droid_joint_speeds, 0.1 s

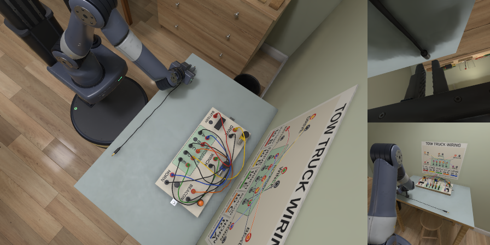R joints -18 41 98 79 53 51, 463 312 34, 3 83 -56, -100 3 0, 13. Torso joints 384. Base. Camera 708 -175 831, -13 29 -95, 80 59 7

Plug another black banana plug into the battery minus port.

[0.00, 0.12, 0.01, 0.09, -0.02, -0.16, 0.89, 0.000, 0.000, 0.000, 0.00]
